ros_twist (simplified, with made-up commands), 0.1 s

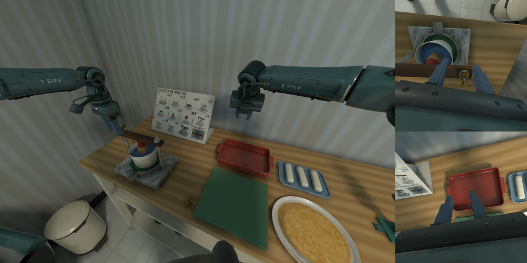R 641 -93 1132, 50 -10 -86, -21 -98 -1, 34. L 506 430 1089, 1 -1 -100, 39 92 0, 50. Base. Head 10 34. Camera 116 15 1392, 81 14 -56, 17 -99 0

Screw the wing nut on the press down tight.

right_twist: {linear: {x: 0.000, y: 0.000, z: 0.000}, angular: {x: 0.00, y: 0.00, z: 0.00}}
right_gripper: {position: 0.034}
left_twist: {linear: {x: 0.000, y: 0.003, z: -0.002}, angular: {x: 0.00, y: 0.00, z: 0.00}}
left_gripper: {position: 0.050}
cmd_vel: {linear: {x: 0.000, y: 0.000}, angular: {z: 0.00}}
head: {pan: 0.00, tilt: 0.00}
